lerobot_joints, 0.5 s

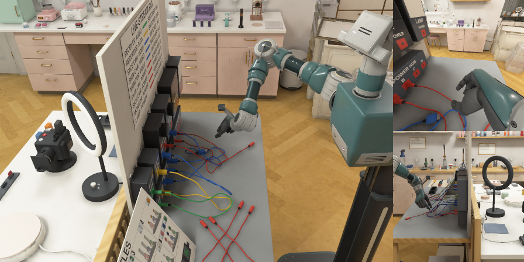R joints 100 57 -131 123 -137 99 13, 474 -335 80, 56 -17 -81, -28 -96 1, 15, tips 14 26 124, 16 68 126, 6 43 74, -10 41 66, -21 39 60. Torso joints 734. Base. Camera 576 896 972, 0 -81 -58, -100 3 -3
{"j1.pos": 99.9, "j2.pos": 56.6, "j3.pos": -131.1, "j4.pos": 122.6, "j5.pos": -136.6, "j6.pos": 99.1, "j7.pos": 13.1, "grip.pos": 15, "thumb_x.pos": 13.6, "thumb_y.pos": 26.0, "thumb_z.pos": 124.5, "index_x.pos": 15.7, "index_y.pos": 68.3, "index_z.pos": 125.9, "middle_x.pos": 6.5, "middle_y.pos": 43.2, "middle_z.pos": 74.0, "ring_x.pos": -9.5, "ring_y.pos": 40.7, "ring_z.pos": 65.9, "little_x.pos": -21.2, "little_y.pos": 38.8, "little_z.pos": 59.7, "t1.pos": 733.8, "forward.pos": 0.0, "left.pos": 0.0, "turn_left.pos": 0.0}

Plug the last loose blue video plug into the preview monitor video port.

{"j1.pos": 97.4, "j2.pos": 63.1, "j3.pos": -129.0, "j4.pos": 126.1, "j5.pos": -152.9, "j6.pos": 88.9, "j7.pos": -2.8, "grip.pos": 15, "thumb_x.pos": 15.3, "thumb_y.pos": 26.5, "thumb_z.pos": 124.3, "index_x.pos": 15.4, "index_y.pos": 68.0, "index_z.pos": 125.8, "middle_x.pos": 6.5, "middle_y.pos": 43.4, "middle_z.pos": 73.7, "ring_x.pos": -9.5, "ring_y.pos": 40.7, "ring_z.pos": 66.1, "little_x.pos": -20.6, "little_y.pos": 38.8, "little_z.pos": 59.9, "t1.pos": 733.4, "forward.pos": 0.0, "left.pos": 0.0, "turn_left.pos": 0.0}
